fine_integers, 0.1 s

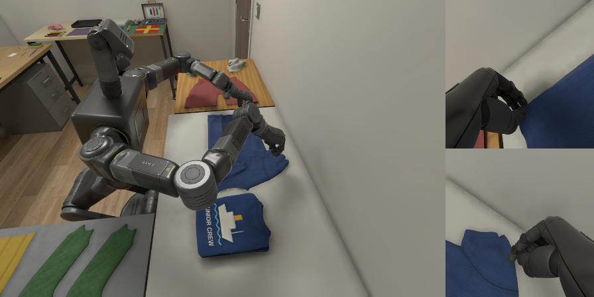R 628 -100 104, 7 0 -100, 100 1 7, 0, tips 16 59 116, 24 44 122, 4 49 123, -12 50 122, -28 52 109. L 578 248 44, 15 0 -99, -99 0 -15, 0, tips 16 -46 121, 20 -59 126, 5 -55 125, -12 -51 122, -28 -53 109. Base. Camera 403 -666 709, 3 70 -72, 100 -7 -2
62842,-9996,10358,21818,21980,767,0,1584,5945,11597,2423,4413,12218,438,4920,12332,-1226,5039,12190,-2784,5224,10940,57840,24762,4366,-21455,21358,-1631,0,1636,-4636,12093,2003,-5938,12583,462,-5483,12461,-1215,-5118,12174,-2799,-5288,10906,0,0,0

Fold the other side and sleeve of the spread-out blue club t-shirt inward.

60242,-9978,11432,21689,21868,952,33,1516,4986,12151,2146,4691,12279,430,4919,12386,-1226,5017,12193,-2784,5262,10943,57123,24759,4892,-21161,21045,-2268,18,1883,-6757,10974,2005,-4060,11852,442,-4781,12130,-1216,-5148,12175,-2788,-5325,10907,-15,1,0
